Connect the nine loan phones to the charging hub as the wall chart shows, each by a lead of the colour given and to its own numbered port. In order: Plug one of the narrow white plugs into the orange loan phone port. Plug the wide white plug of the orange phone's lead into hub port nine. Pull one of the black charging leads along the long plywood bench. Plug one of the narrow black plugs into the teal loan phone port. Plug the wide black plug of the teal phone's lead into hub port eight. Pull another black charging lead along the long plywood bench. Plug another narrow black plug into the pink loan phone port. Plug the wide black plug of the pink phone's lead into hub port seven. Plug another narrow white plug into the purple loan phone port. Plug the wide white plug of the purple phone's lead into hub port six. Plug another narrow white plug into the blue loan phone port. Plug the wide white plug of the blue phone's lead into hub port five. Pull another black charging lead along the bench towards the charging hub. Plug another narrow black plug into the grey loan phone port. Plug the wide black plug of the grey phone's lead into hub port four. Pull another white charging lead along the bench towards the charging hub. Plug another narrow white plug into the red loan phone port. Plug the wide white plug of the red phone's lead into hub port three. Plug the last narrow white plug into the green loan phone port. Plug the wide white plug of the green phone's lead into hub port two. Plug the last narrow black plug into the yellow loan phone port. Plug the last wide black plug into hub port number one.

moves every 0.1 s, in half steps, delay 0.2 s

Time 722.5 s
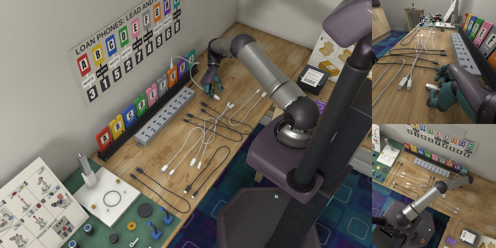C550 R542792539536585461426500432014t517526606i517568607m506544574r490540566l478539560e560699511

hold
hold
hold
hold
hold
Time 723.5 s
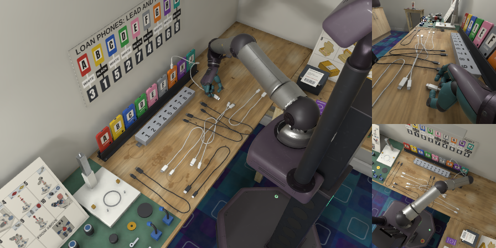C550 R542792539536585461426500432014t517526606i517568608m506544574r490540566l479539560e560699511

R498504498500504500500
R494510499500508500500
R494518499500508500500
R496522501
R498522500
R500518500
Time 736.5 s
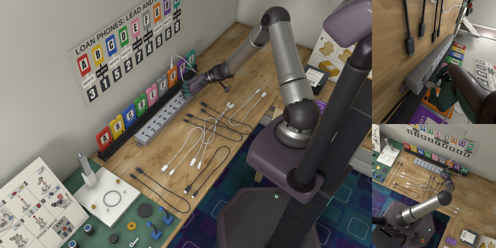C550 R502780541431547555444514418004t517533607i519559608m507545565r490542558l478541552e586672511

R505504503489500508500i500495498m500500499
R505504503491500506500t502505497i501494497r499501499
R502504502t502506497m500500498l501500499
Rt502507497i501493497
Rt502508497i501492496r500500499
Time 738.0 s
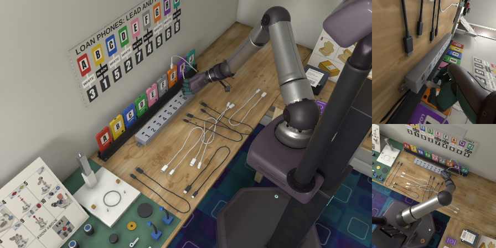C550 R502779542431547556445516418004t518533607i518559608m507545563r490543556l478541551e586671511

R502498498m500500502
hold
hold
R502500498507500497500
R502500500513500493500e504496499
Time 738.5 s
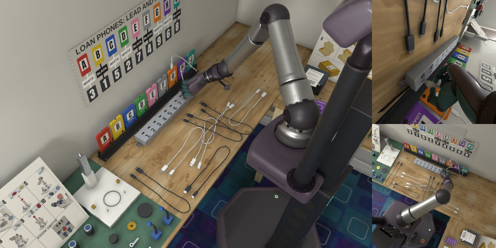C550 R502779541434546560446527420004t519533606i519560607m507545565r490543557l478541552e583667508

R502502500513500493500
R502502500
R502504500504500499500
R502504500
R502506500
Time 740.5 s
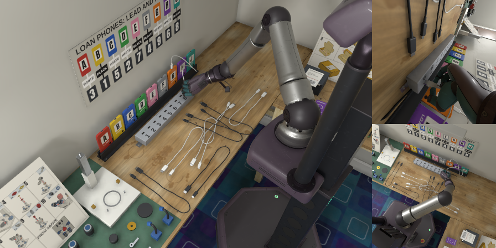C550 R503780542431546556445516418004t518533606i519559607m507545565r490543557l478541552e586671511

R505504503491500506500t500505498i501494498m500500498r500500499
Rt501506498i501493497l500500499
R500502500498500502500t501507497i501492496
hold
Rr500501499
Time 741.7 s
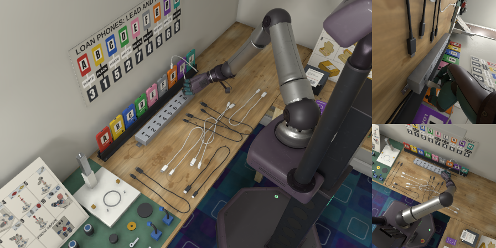C550 R503780542429546553444508417003t517533606i518559607m507545563r490543556l478541551e587674513

R494492491534500475500t501502499i501496499r500500501
R497494493527500481500t500502499m500500501r500499501l501500501
hold
R502498498m500500502r500499501l501500501
hold
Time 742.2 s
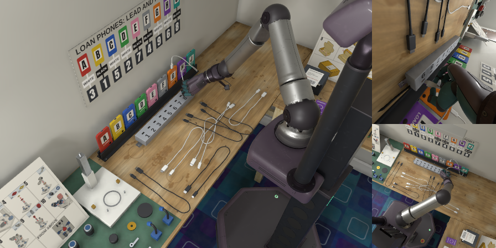C550 R502779542435544561447530421004t518533606i519560608m507545563r490543556l478541551e584667509

hold
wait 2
R502500500498502502500
R504502499496502503500
R504506499
R502508500
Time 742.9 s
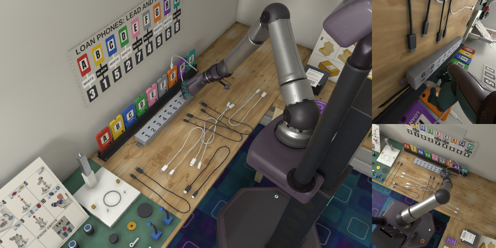C550 R502779541436544562447533422004t518533607i519559608m507545565r490542557l479541552e583666508

R502508500
R502508498
hold
hold
hold
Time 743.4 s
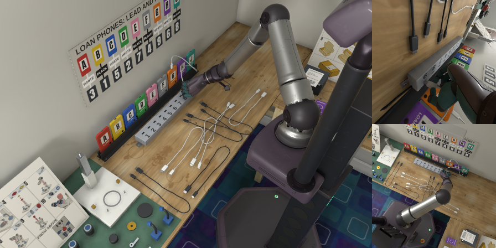C550 R503780542436544562446532422004t518533607i519559608m507545565r490542557l479541552e584668509

R500500498496500501500
R498498498492500502500
R498498498489500504500
R500498498485498507500
R502498500484500511500
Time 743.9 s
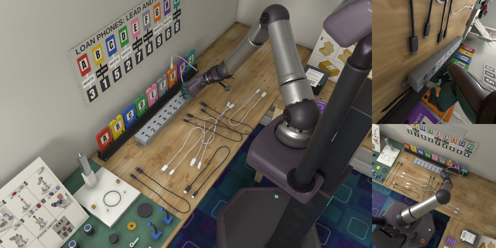C550 R502781541436545562446530421004t517533607i519559608m507545565r490542557l479541552e583668509

R504498501482500514500
R505500503482500514500e518526517
R505502505482500514500
R505502505484500511500t501503499i500495498
R505504503486500511500t501504498i500495497m500500499
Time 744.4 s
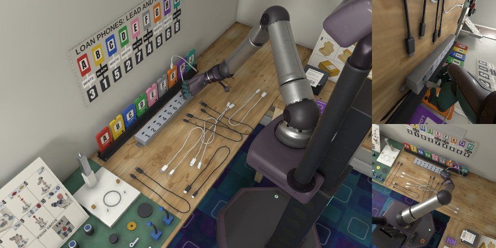C550 R502780541432547556445517419004t517533607i519559608m507545565r490542557l479541552e585671511

R505504503489500508500t502505498i501494497r500501499
R505504503491500506500t502506497m500500498l500500499
Rt502507497i502493496
R502504500i502492496
Ri501492496r499500499
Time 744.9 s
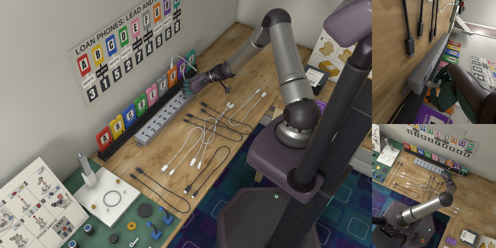C550 R503781542429548551444505417004t517533606i518559608m507545564r490543557l478541552e587675513

hold
hold
hold
R500496498
R499492496502500500500
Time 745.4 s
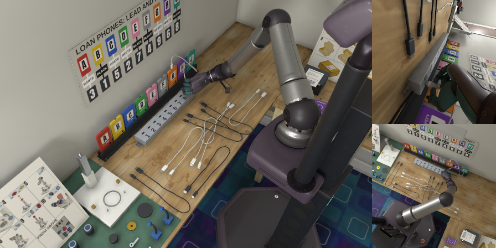C550 R503781543429548551444504417004t517533606i518559607m507545563r489543556l478541551e587675513

R497488494513500491500
R497488493524500485500t501506497i501494497
R494490491534500477500t500504498i501496498
R496492491536500477500t500503499
R497494493527500483500m500500501r500500501l500500501
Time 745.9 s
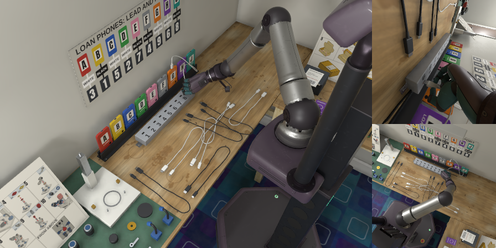C550 R503780542431548554444513418004t518533606i518559607m507545563r489543556l478541551e586672512

R501496494514500489500
R502498498i500496498l501500501
Rm500500501r500500501
hold
hold
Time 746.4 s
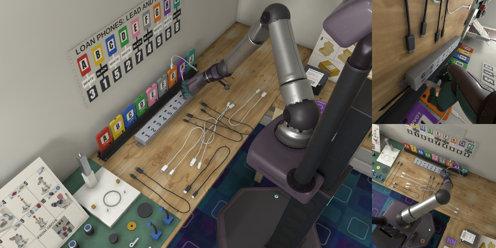C550 R502779541436546561446530421004t518532607i518559607m507545565r490543558l478541552e584667508

R502500500506500499500
R502504500510498498500
R502506500
R502508500
R502508500
R502506500502500502500
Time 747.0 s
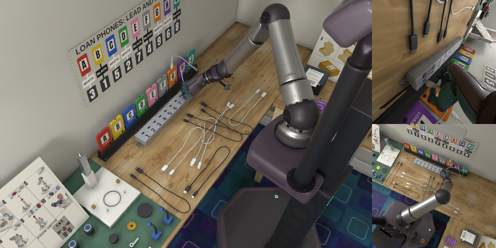C550 R502780542435544562447533422004t518532607i518559607m507545565r490543558l479541552e584667508

R502504498
hold
hold
Rt500504498
Ri501495498r500500499
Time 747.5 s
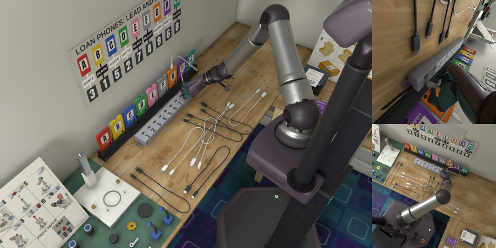C550 R502781541435543563447534422004t518532607i518559607m507545565r490543558l479541552e584668509

Rt501505497m500500499
R500500500498500500500t501507497i501493497l500500499
R500498500494500501500m500500498r500500499
R500498498491502504500i501492496
R500498498487502507500t501507496
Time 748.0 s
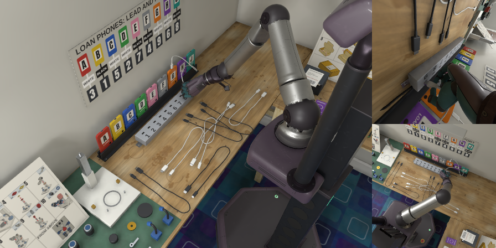C550 R502781541435544562447533422004t517533606i518559608m507545564r490543557l478541552e584668509

R502498498486500511500t501506497i501494497r500501499
R502498502484500513500t501507497i501493497e517520513
R505500503482500514500t501506497m500501500l500501500
R505500505482500514500i501494497
R505502503482500512500t501504498i501495498
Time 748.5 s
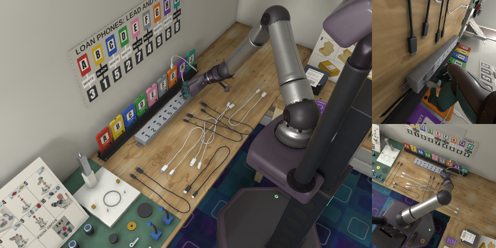C550 R502781542433546559445523420003t517533606i518559608m507545563r490543556l478541551e585670510

R505504503484500511500t501505497i501494497
R505504503487500509500t501506497
R505506503491500508500t501507497i501493496
R502504502493500505500i502492496
R502504502
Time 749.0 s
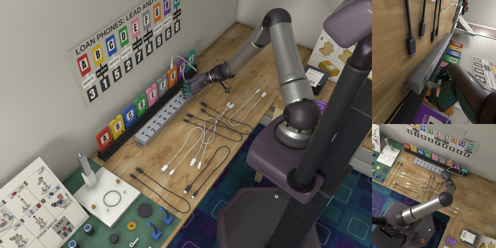C550 R503781542429547553444509418004t517533606i518559608m507545563r490543556l478542551e587674513

R502504500
hold
hold
R500496498
R499492496502498500500
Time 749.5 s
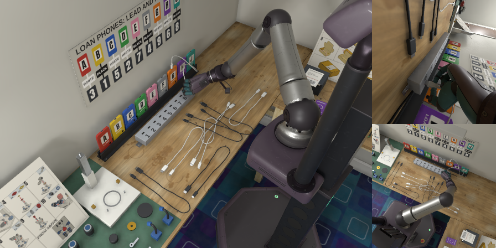C550 R503781543429547552444506418004t517533606i519559608m507545563r490543556l478542551e588675513

R497490494513492491500
R497490493525486481500t502506497i500493497
R496490491534480473500t502504498i500496498
R497492493535480471500t501503498m500499501r500499500l501499500
R499494494526484479500t500503499r500499501l501499501
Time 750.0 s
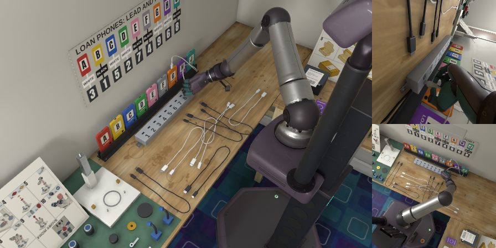C550 R503780542429547552448515416004t518533606i518559608m507545563r490543556l478542551e586673512

Rm500499502
Rr500500501
hold
hold
R502500498506504511500
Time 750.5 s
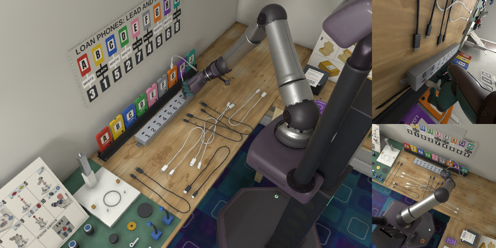C550 R502779541430548553458532415004t518532607i519559608m507544565r490543557l478541552e581667507

R502502498510506520500e546530530
R504504499514510528500
R504504501516510530500
R502502500512508522500
hold
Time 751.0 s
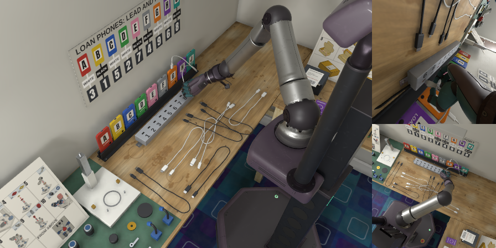C550 R502779541427537558452532419004t518532607i519559608m507544565r490543557l478541552e586670511

R500500500503502506500
R502504498
R502506498
R502506498
hold
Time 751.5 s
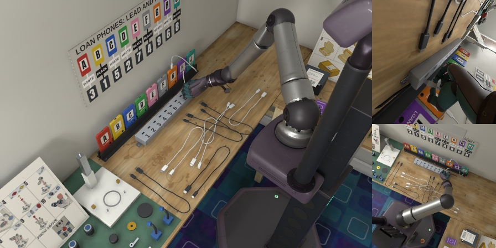C550 R502780542426529561447532421004t518532607i519559608m507544565r490543557l478541552e591675514

hold
hold
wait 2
R500498498498500502500
R499496496497500505500
R499496496493500507500
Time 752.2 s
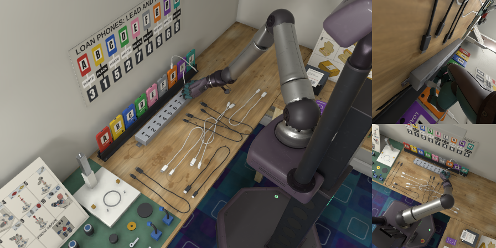C550 R502781541426529561447532421004t518532607i519559608m507544565r490543557l478541552e591676514

R502496498489500508500
R502498500486500511500
R504498501482500514500
R505500503482500514500
R505502503482500514500
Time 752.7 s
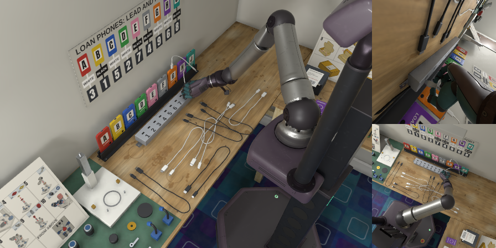C550 R502780541425529560446525420004t518532607i519559608m507544565r490543557l478541552e592677515

R505502503484500511500
R505504503486500511500
R505504503489500508500
R503502504491500506500t500504498
R502502502t501505498i501495498m500500499
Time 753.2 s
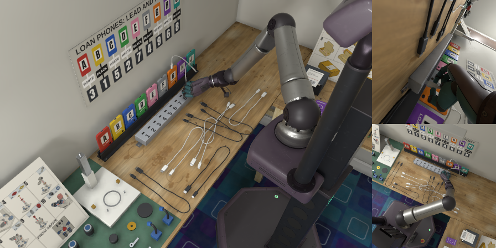C550 R503781542423529556444510418004t518533607i519559608m507544565r490543557l478541552e594681517

Rt501506497i501494497m500501499r500500499
Ri501493497l500501499
Rt501507496m500501499
Ri501492496m500500499
Rt501507497r500501499
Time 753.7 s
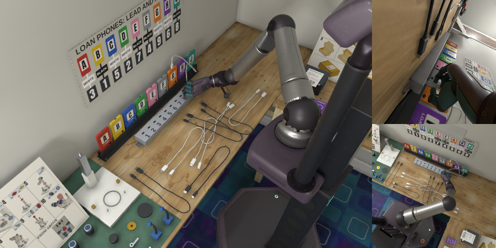C550 R503781542422530555444505417004t517533606i519559608m507545564r490543557l478541552e594683517

Rt502512494i503487493m500499501r499500500l501499501
Rt503519489i504482488
R502502500502502500500t503520489i503480487m499500500
R505506503502504500500t503520488i501479486m500501499r500500499l500501499
R502506502500508502500
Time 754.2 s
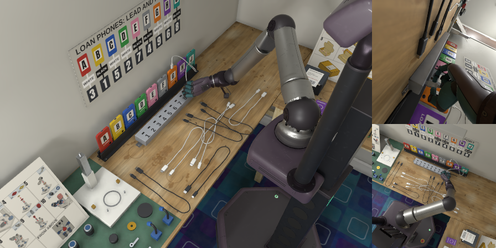C550 R503781542422530555444505417003t518534606i522559608m507544564r489543557l478541552e594683517

R500508500500514500500t503521488
R502508500500514500500
R502510500
R504510501502500500500
R504510501502490500500e500508502
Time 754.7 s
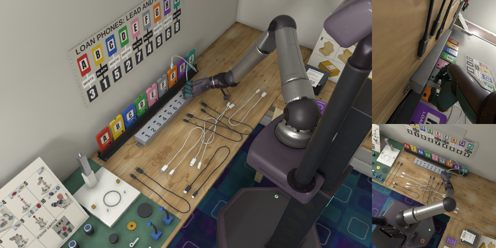C550 R503781543425529559439505421003t517534606i518559608m507545563r490543556l478542551e595684518

R504510501502486498500e498510502
R504510501500490498500e498508502
hold
hold
hold
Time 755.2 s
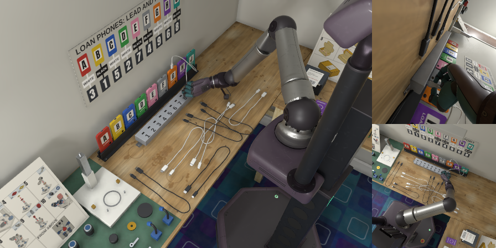C550 R503781542422529556443505418003t516534606i518559608m507545563r490543556l478542551e595684518

R502504500t504516492i504484490
R500498498500500500500t502505498i501494497
R500496498t500499500i500501500
R500494498t500496502i499503500
R496488499t500494502i499505500
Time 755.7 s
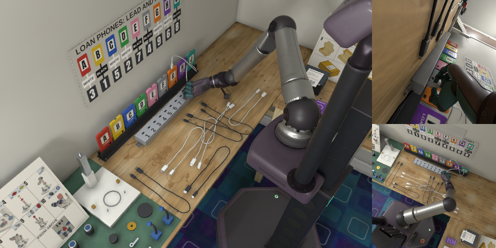C550 R503782542422529556443505418003t515534606i518560608m507545563r490543556l478542551e595684518

R494480499500502500500t501493500i499506499m500499505r500500503l501498503
R492476500493518497500t502497499i500504499m500498507r500499504l500499503
R492476500486538492500m500498507r500498507l501498506
R494482499478552490500m500500506r500499504l500499504
R497486496475558488500t500501500r500501503
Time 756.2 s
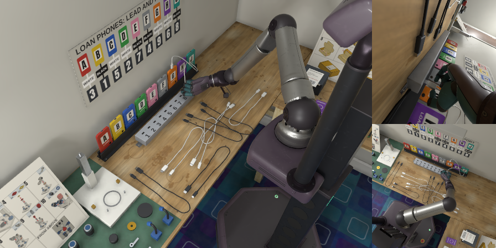C550 R502779543424530557441504419013t516527607i517566608m507544567r490542558l478541553e595682517

R499494496471558489500i500499500m500500503r500500502l500500502
R501498496474556491500
R501500496480540494500r500500502l501500502
Rr500500502
hold
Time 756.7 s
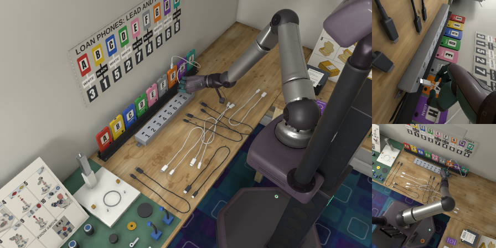C550 R502777543452546575415498447011t517528607i518566607m507543574r490541564l478540558e594675514

Rr500499501
hold
hold
hold
hold
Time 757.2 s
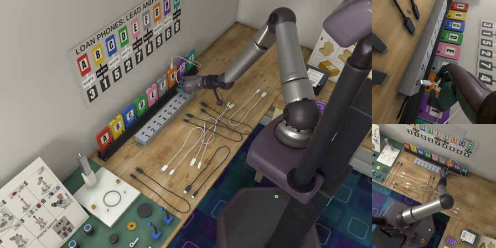C550 R502778543460550577411497455011t517528607i518566607m507543574r490541566l479540559e592673513

R502498500
hold
hold
R500498498493486497500t500497500i499503500
R500498498488472492500
R500496502484462489500e554508508
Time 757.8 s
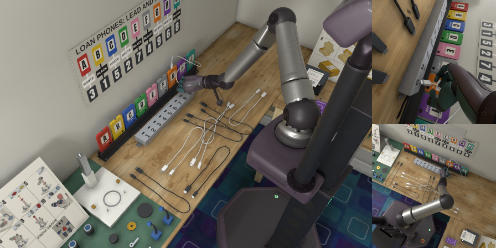C550 R503778543460550577411497455011t517528607i518566607m507543574r490540566l479540559e592673513

R503500504485458485500e524498499
R503504506484458483500e478482490
R501510504484456481500
R494516503484454479500
R490524502486458478500
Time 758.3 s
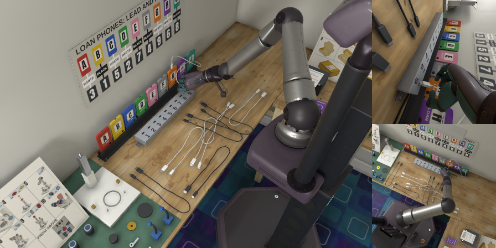C550 R502778543447559561423498436015t517525607i517569608m507543574r490540566l479540559e597673514

R488526502491470483500
R488524502
R492516502
hold
hold
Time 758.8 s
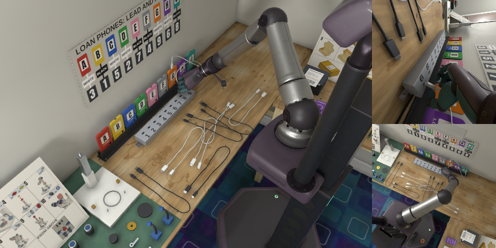C550 R499782543442570541441500419015t517525607i517569607m507543574r490540566l479540559e583673511

hold
Rt500503500i500498500
Rt501505500i501495500
hold
Rt500503500i500495500
Ri500495500
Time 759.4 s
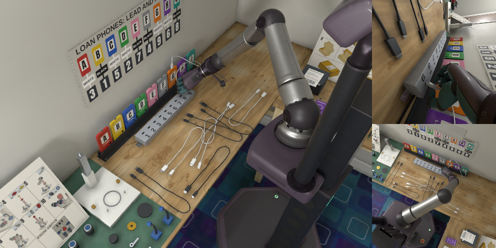C550 R499784544442571541442500419010t517529607i518566608m507543574r490540566l479540559e582674512

hold
Rt500502500i501495500
Rt500503500i500495500
Rt500504500i500495500
Rt500504499i500495500
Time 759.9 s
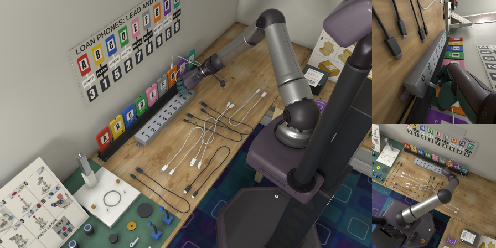C550 R499784544442571541442500419004t517532607i518559608m507543574r490540566l479540559e582674512

Ri500495500
Rt500499499i500499499
Rt501503498i501496497m500500499r500500498l500500499
Rt501508496i502492494m500500497r500500497l500500497
Rt501510495i502491494
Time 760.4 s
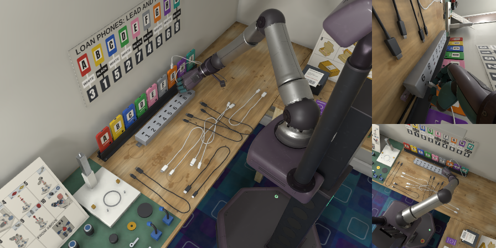C550 R499784544442571541442500419000t517534606i519555608m507543574r490540566l479540559e582674512

Rm500500497r500500497l501501498
Rt501510496i502489494m500500497r500500497l501501498
Rm500500497l501501498
Rm500500497r500500497l500500498
hold
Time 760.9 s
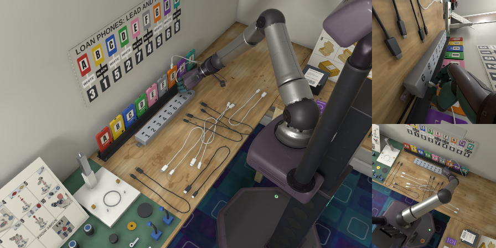C550 R499784544442571541442500419000t517535606i519554608m507543569r490540561l479540555e582674512

Rt501510495m500500497r500501497l500500498
R502496498
R504490497m500500497r500501498l500501498
R507480497
R513468493
R517462493m500501499r500501499
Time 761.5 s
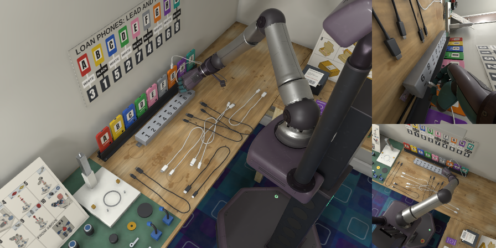C550 R499783543442571541442500419000t517535606i519554608m507543564r490541557l478541552e582674512

R513470493
hold
hold
R502498498
hold
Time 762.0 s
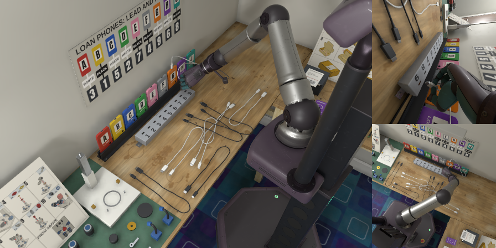C550 R501778543442571541442500419000t517535606i519554608m507544563r490542556l478541551e584669509

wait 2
R520482490
R541466482497500496500
R570452474491498487500
R592450468483498475500
R610456467474496462500
R622466468469494455500
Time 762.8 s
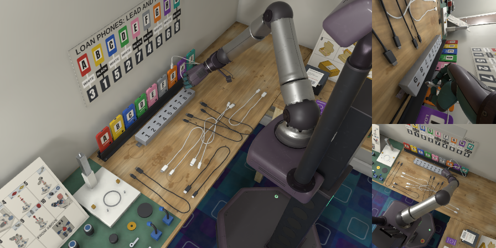C550 R506774540444572540442500418000t517535606i519554608m507544563r490542556l478541551e586663507

R631478471466494450500e484460460
R636490474465494448500
R638502478467494447500i503489492m500501500r500501499
R637514480468494451500
R637524484473494454500
